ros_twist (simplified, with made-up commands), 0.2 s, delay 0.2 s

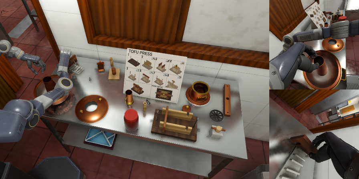R 769 -236 75, 35 -23 -91, 56 83 0, 21, tips 15 29 124, 24 65 125, 6 65 125, -10 40 66, -21 39 60. L 476 -148 266, -36 -16 -92, -37 93 -1, 21, tips 15 -29 125, 23 -65 126, 6 -65 125, -10 -40 66, -22 -39 59. Base. Camera -417 -738 1179, 61 -2 -79, -5 -100 -2

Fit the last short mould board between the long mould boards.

right_twist: {linear: {x: 0.000, y: 0.000, z: 0.000}, angular: {x: 0.00, y: 0.00, z: 0.00}}
right_gripper: {position: 0.009}
right_thumb: {thumb_x: 0.000, thumb_y: 0.005, thumb_z: 0.000}
right_index: {index_x: 0.000, index_y: -0.010, index_z: 0.001}
right_middle: {middle_x: 0.000, middle_y: -0.010, middle_z: 0.001}
right_ring: {ring_x: 0.000, ring_y: 0.000, ring_z: 0.000}
right_little: {little_x: 0.000, little_y: 0.000, little_z: 0.000}
left_twist: {linear: {x: 0.000, y: 0.000, z: 0.000}, angular: {x: 0.00, y: 0.00, z: 0.00}}
left_gripper: {position: 0.022}
left_thumb: {thumb_x: 0.000, thumb_y: 0.000, thumb_z: 0.000}
left_index: {index_x: 0.000, index_y: 0.000, index_z: 0.000}
left_middle: {middle_x: 0.000, middle_y: 0.000, middle_z: 0.000}
left_ring: {ring_x: 0.000, ring_y: 0.000, ring_z: 0.000}
left_little: {little_x: 0.000, little_y: 0.000, little_z: 0.000}
cmd_vel: {linear: {x: 0.000, y: 0.000}, angular: {z: 0.00}}
